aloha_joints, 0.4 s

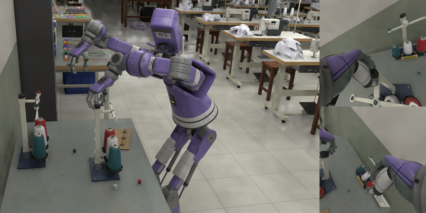R joints 138 41 -79 100 83 -87 48, 540 -110 442, 0 0 -100, 98 20 0, 44, tips 15 17 124, 24 76 126, 6 76 125, -10 40 66. L joints 148 40 -110 110 78 -71 80, 542 113 340, -1 -6 -100, -99 -12 1, 35, tips 15 -22 124, 24 -72 125, 6 -72 125, -10 -40 65. Torso joints 425. Base. Camera 1189 1596 985, -52 -77 -37, -84 53 6
[2.586, 0.704, -1.915, 1.920, 1.360, -1.246, 1.397, 0.37, 0.015, -0.022, 0.124, 0.024, -0.072, 0.125, 0.006, -0.072, 0.125, -0.010, -0.040, 0.065, 2.401, 0.709, -1.383, 1.737, 1.442, -1.514, 0.842, 0.46, 0.015, 0.017, 0.124, 0.024, 0.076, 0.126, 0.006, 0.076, 0.125, -0.010, 0.040, 0.066, 0.425, 0.000, 0.000, 0.000]

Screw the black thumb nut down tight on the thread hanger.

[2.591, 0.410, -1.963, 1.708, 1.500, -1.682, 2.159, 0.37, 0.015, -0.022, 0.124, 0.024, -0.071, 0.125, 0.006, -0.071, 0.125, -0.010, -0.040, 0.066, 2.400, 0.709, -1.383, 1.736, 1.441, -1.513, 0.842, 0.47, 0.015, 0.017, 0.124, 0.024, 0.077, 0.126, 0.006, 0.077, 0.125, -0.010, 0.040, 0.065, 0.426, 0.000, 0.000, 0.000]
